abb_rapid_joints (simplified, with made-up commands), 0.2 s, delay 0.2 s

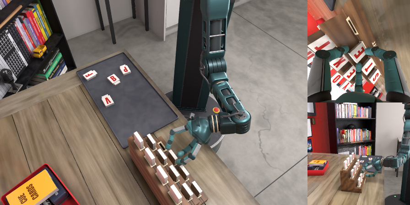R joints -18 17 81 -79 -104 -51, 546 -72 810, 51 -60 -61, 46 79 -40, 51, tips 0 -38 152, 23 13 150, -32 19 153. Torso joints 598. Base. Camera 920 -97 1587, -60 -9 -79, -13 99 -1
MoveAbsJ [-18.0,17.5,81.1,-79.5,-103.7,-51.3], v10, fine, tool0;
g_MoveTo 50.8;
Set_thumb [0.0,-37.5,152.5];
Set_index [22.7,13.1,149.9];
Set_middle [-32.4,18.7,152.6];
Set_torso [598.3];
Set_base [0.0,0.0,0.0];

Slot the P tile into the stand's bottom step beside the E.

MoveAbsJ [-20.5,15.0,90.1,-80.6,-108.5,-54.9], v200, fine, tool0;
g_MoveTo 57.1;
Set_index [31.7,18.1,151.9];
Set_middle [-31.9,18.9,152.7];
